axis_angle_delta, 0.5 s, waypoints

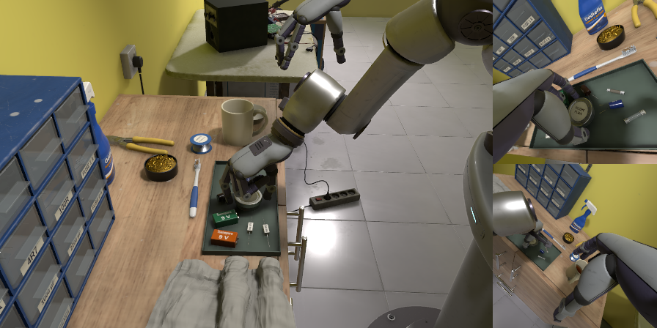R 517 0 239, 0 0 -100, 88 47 0, 106, tips 16 -12 136, 28 115 137, 6 116 138, -18 116 134. L 585 224 23, 2 1 -100, -80 -60 -2, 32, tips 15 -12 137, 26 -89 138, 6 -32 80, -11 -28 71. Camera 394 842 565, 25 -78 -58, -95 -30 0

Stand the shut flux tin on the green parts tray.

left position: -0.1 0.0 3.4; gripper: 3.3; thumb: 0.1 0.0 0.0; index: 0.0 0.0 0.0; middle: 0.0 -0.4 1.8; ring: 0.0 -0.2 1.7
